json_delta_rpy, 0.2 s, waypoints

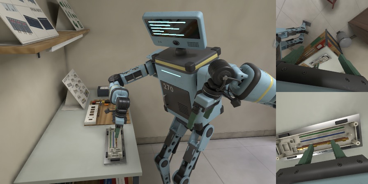R 461 -100 61, 19 -7 -98, -41 -91 -2, 54. L 341 401 362, 4 -25 -97, 98 18 0, 110. Base. Camera 881 819 715, -49 -79 -35, -85 52 2

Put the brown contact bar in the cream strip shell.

{"right": {"position": {"x": -0.1, "y": 0.0, "z": -11.0}, "rotation": {"roll": -0.1, "pitch": -0.3, "yaw": 0.0}, "grip": 0.40}, "left": {"position": {"x": 0.1, "y": -0.2, "z": 0.3}}, "base": {"forward": 0.1, "left": 0.0, "turn_left": 0.0}}
